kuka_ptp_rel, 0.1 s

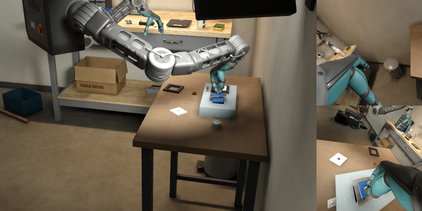R joints 40 54 -25 68 85 -99 -88, 521 -481 94, -3 -17 -99, 2 99 -17, 0, tips 15 36 124, 16 58 125, 7 45 63, -10 43 56. L joints 39 15 -20 98 15 -94 21, 631 188 187, 0 0 -100, -100 0 0, 96, tips 15 12 123, 21 -106 124, 4 -106 125, -13 -107 122. Torso joints 380. Base. Camera -580 -1599 740, 52 74 -42, 82 -57 1

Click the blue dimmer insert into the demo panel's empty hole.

R: PTP_REL {A1 0.15, A2 -0.41, A3 0.49, A4 -1.88, A5 1.11, A6 -0.47, A7 -1.34}
R: GRIP(0.0)
